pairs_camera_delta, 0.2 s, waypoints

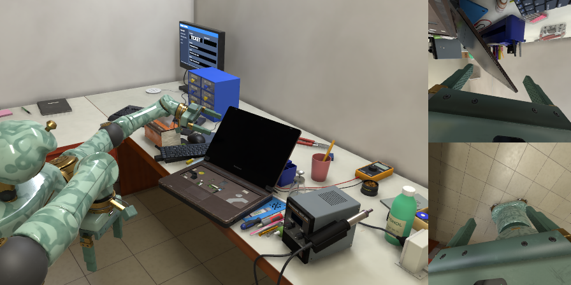R -256 251 923, -2 90 43, -27 41 -87, 110. L -4 -75 1565, 92 36 -15, 35 -57 75, 110. Camera 766, 2 -90 -43

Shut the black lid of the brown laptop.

R: position x=+0 y=+0 z=+0 | L: position x=-1 y=+2 z=+1 rotation rx=-0.1 ry=-0.4 rz=+1.0
